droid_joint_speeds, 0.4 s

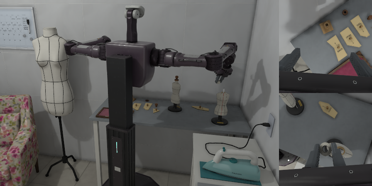R joints 76 100 -68 94 -78 22 -132, 415 -519 330, 35 29 -89, 65 -76 0, 24. L joints 78 96 -67 132 -76 3 -77, 400 330 318, 35 -15 -92, -43 -90 -1, 110. Torso joints 850. Base. Camera -1283 -713 816, 84 42 -34, 44 -90 0

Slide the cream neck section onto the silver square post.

[-0.53, 0.20, 0.15, -0.25, 0.26, 0.33, -0.33, 0.81, 0.00, -0.01, 0.01, -0.01, -0.01, 0.00, 0.00, 0.00, -0.003, 0.000, 0.000, 0.000]
